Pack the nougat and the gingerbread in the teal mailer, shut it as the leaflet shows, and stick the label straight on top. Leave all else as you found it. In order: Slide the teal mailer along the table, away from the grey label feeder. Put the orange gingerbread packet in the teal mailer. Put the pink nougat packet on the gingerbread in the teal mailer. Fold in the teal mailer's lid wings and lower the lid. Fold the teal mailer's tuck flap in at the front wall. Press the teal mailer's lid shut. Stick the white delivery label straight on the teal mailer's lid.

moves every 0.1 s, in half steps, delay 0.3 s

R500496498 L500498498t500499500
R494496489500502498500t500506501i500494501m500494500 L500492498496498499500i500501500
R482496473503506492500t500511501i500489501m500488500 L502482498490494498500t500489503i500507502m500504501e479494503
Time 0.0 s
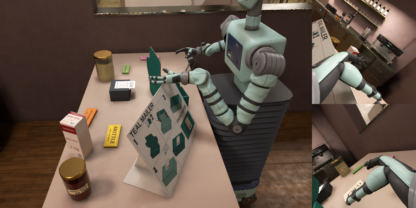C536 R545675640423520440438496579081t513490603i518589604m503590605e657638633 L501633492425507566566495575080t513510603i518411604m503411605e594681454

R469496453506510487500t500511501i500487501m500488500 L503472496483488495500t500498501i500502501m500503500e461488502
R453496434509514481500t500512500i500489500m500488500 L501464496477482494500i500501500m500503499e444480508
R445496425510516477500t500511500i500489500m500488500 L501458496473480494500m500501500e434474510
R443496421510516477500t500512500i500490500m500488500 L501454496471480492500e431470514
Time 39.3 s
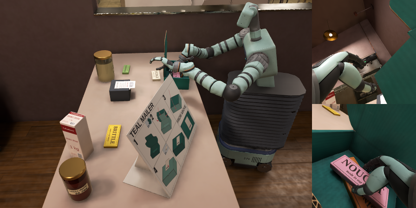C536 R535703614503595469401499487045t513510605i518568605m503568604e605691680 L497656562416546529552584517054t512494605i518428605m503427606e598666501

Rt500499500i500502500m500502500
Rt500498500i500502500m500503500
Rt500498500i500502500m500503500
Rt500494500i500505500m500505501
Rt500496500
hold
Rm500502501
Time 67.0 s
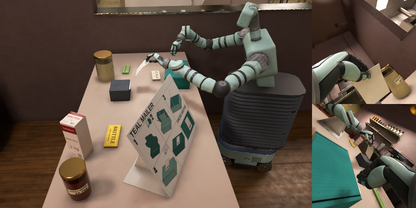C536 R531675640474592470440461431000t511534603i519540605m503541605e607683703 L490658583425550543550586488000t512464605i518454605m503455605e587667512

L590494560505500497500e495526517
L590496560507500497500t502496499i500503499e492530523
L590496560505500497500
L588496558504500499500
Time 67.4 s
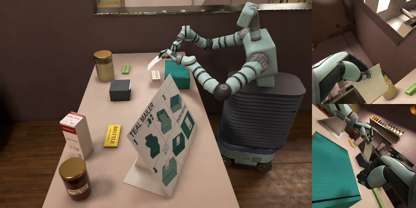C536 R531675640474592470440461431000t511534603i519540605m503541605e607683703 L510658596425550544552585492000t512464605i518454605m503455605e590672511

L585496555504500499500
L566496542504500499500e485530542
L546496529502500498500
L524496516
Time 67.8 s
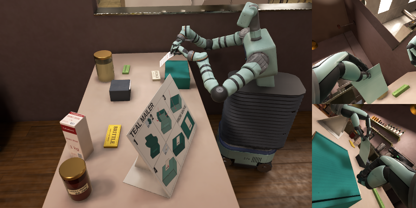C536 R531675641474592470440461431000t511534603i519540605m503541605e607683702 L529658609426549546553585496000t513464605i518454605m503455605e588679517

hold
hold
Ri500501500 L502496498
L502498498
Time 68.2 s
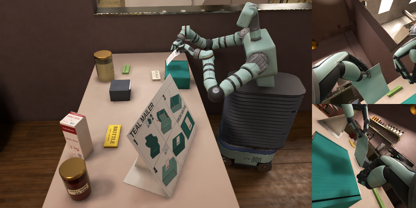C536 R531675641474592470440461431000t511534603i519540605m503541605e607683703 L537657615426549547554584497000t513464605i518454605m503455605e585684524

R497500491 L504514499496504499500
R490504484 L508530499490508500500
R487506480t501503500 L517538496492508501500
R486508476 L525544498494506501500e521514481
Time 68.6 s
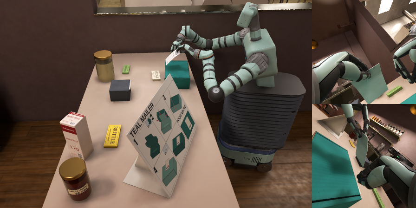C536 R531675640474592470440461431000t511534603i519540605m503541605e607683703 L537658615427550547554584496000t513464605i518454605m503455605e586684524

R486508476 L529544498e520520487
R487508478502502500500 L531540499e520526491
R489508482 L526538500e519528495
R490504484 L520536501e519524497
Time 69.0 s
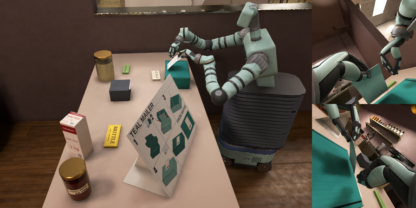C536 R527677635474592470440461431000t511535603i519540605m503541605e606683698 L541668614429552547553584489000t513464605i518454605m503455605e589686520

R495500491t500502499 L516534500e517522496
R501498496 L514534500e517520496
L512530500e515518496
Ri500502500 L512526500e512514498
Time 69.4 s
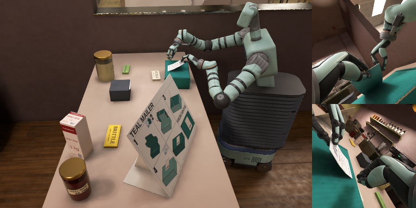C536 R524679632474592471439461431000t511535604i519540605m503541605e604682694 L546677614429552547553584489000t513464605i518454605m503455605e594692518

L508514501
hold
L502498500t500496499
hold
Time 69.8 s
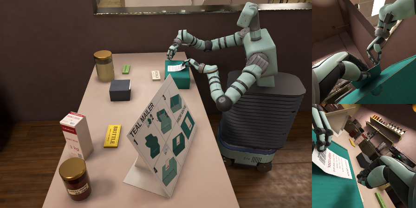C536 R524679631474592471439461431000t511535603i519540605m503541605e604682694 L548684614429552547553584488000t513464605i518454605m503455605e597696517

R504498499
R504502486i501502500
R503506468
R503508452
